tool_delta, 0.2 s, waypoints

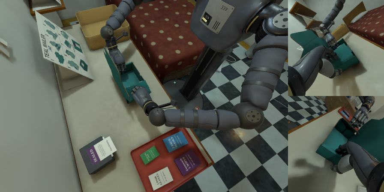R -126 665 567, 0 100 -1, 50 0 -87, 35, tips 15 21 125, 21 71 125, 4 72 125, -12 72 122, -28 74 109. L 2 623 341, -20 90 39, 42 44 -80, 40, tips 15 -19 124, 21 -74 126, 4 -74 125, -13 -75 122, -28 -77 110. Camera 1513, 3 88 48, 100 -3 0

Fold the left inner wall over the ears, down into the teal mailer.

R501500500500500500501t500500500i500501501m500500500r500500500l500500500 L501500501500500500501t500500500i500500500m500500500r500500500l500500500
